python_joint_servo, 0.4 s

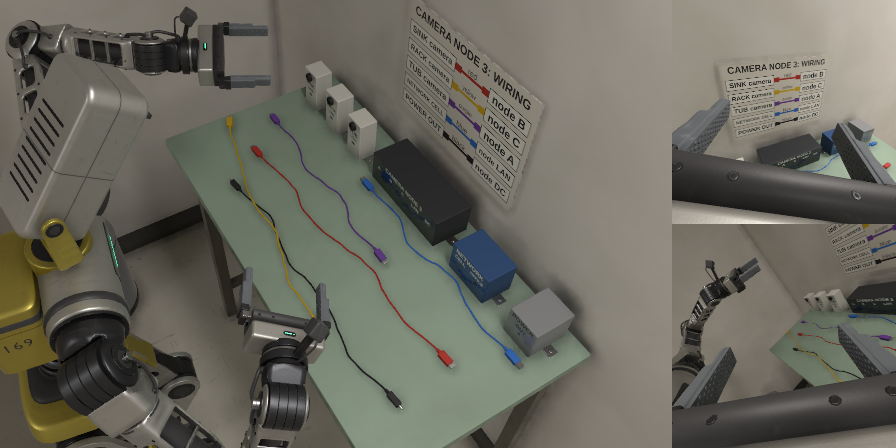R joints 27 29 28 128 -72 89 6, 353 -198 353, 35 94 -7, 86 -35 -38, 110. L joints -2 104 28 130 50 -33 -126, 477 256 440, 96 -28 -7, -29 -93 -22, 110. Torso joints 414. Base. Camera 200 -762 1222, 25 58 -78, 92 -38 1
right.servo_j([0.474, 0.498, 0.484, 2.241, -1.251, 1.560, 0.109])
right.gripper.move(0.110)
left.servo_j([-0.038, 1.821, 0.489, 2.277, 0.878, -0.575, -2.207])
left.gripper.move(0.110)
torso.move(0.414)
base.move(0.000, 0.000, 0.000)

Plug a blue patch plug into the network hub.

right.servo_j([0.476, 0.497, 0.478, 2.239, -1.255, 1.558, 0.107])
left.servo_j([-0.030, 1.815, 0.483, 2.276, 0.887, -0.574, -2.220])
base.move(0.008, 0.000, 0.159)
